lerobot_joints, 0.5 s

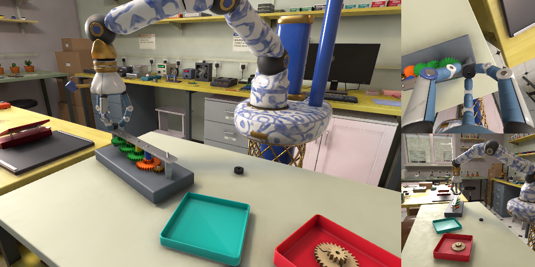R joints 7 54 -42 70 35 68 96, 558 -285 108, -1 0 -100, -83 -56 1, 30, tips 0 -24 146, 19 12 146, -19 12 146. Torso joints 567. Camera 945 296 327, -77 -53 -36, -57 82 1
{"j1.pos": 7.3, "j2.pos": 54.1, "j3.pos": -41.9, "j4.pos": 70.5, "j5.pos": 35.3, "j6.pos": 68.3, "j7.pos": 96.2, "grip.pos": 21, "thumb_x.pos": 0.0, "thumb_y.pos": -23.9, "thumb_z.pos": 146.4, "index_x.pos": 18.8, "index_y.pos": 11.8, "index_z.pos": 145.9, "middle_x.pos": -18.9, "middle_y.pos": 11.9, "middle_z.pos": 146.5, "t1.pos": 566.9}

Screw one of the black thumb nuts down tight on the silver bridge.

{"j1.pos": 13.7, "j2.pos": 50.5, "j3.pos": -29.1, "j4.pos": 70.4, "j5.pos": 24.5, "j6.pos": 65.3, "j7.pos": 42.3, "grip.pos": 23, "thumb_x.pos": 0.0, "thumb_y.pos": -23.8, "thumb_z.pos": 146.4, "index_x.pos": 20.3, "index_y.pos": 11.8, "index_z.pos": 145.9, "middle_x.pos": -20.4, "middle_y.pos": 12.4, "middle_z.pos": 146.5, "t1.pos": 566.9}
